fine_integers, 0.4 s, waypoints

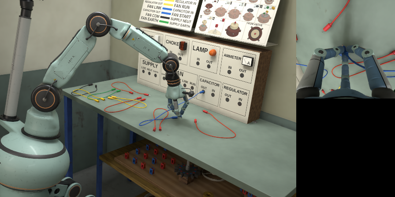R 456 -334 46, 24 -11 -97, -87 42 -26, 7, tips 0 -12 144, 10 4 146, -10 4 145. Base. Camera -693 -1259 630, 67 66 -34, 72 -69 7
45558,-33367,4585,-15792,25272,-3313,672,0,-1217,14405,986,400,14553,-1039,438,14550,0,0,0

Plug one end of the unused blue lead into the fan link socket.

45489,-33311,14384,-16208,22581,-5741,0,0,-706,14166,-365,-87,13819,454,24,13750,13,-2,0
